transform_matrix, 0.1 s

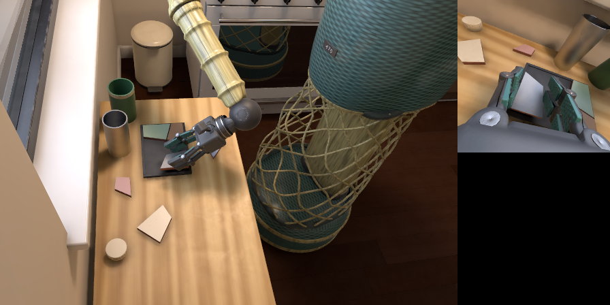R 721 62 59, 79 -17 -59, -20 -98 0, 51. Camera 976 651 925, -36 -49 -79, -88 45 12
matrix: 0.578 -0.204 0.790 0.721 -0.120 -0.979 -0.165 0.062 0.807 0.001 -0.590 0.059; gripper: 0.051

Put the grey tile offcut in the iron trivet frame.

matrix: 0.577 -0.211 0.789 0.721 -0.124 -0.978 -0.170 0.061 0.807 0.000 -0.591 0.054; gripper: 0.039
